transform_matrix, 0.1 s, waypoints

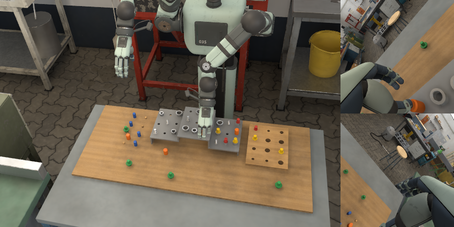R 499 -252 1255, 0 0 -100, 100 0 0, 81, tips 13 -10 103, 18 89 104, 3 90 105, -11 90 102. L 534 31 981, 0 -1 -100, -100 -9 0, 29, tips 12 -18 104, 20 -61 105, 5 -60 106, -8 -34 55. Base. Camera 1514 212 2103, -67 -21 -71, -23 97 -7
right matrix: 0.000 1.000 0.003 0.499 1.000 0.000 0.000 -0.252 0.000 0.003 -1.000 1.255; gripper: 0.081; thumb: 0.013 -0.010 0.103; index: 0.018 0.089 0.104; middle: 0.003 0.090 0.105; ring: -0.011 0.090 0.102
left matrix: 0.088 -0.996 0.005 0.534 -0.996 -0.088 -0.015 0.031 0.015 -0.003 -1.000 0.981; gripper: 0.029; thumb: 0.012 -0.018 0.104; index: 0.020 -0.061 0.105; middle: 0.005 -0.060 0.106; ring: -0.008 -0.034 0.055
base: 0.000 0.000 0.000

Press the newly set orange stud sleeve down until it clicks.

right matrix: 0.000 1.000 0.000 0.502 1.000 0.000 0.000 -0.252 0.000 0.000 -1.000 1.254
left matrix: 0.096 -0.995 -0.003 0.534 -0.995 -0.096 0.002 0.032 -0.002 0.003 -1.000 0.968; gripper: 0.030; thumb: 0.013 -0.019 0.104; middle: 0.006 -0.060 0.105
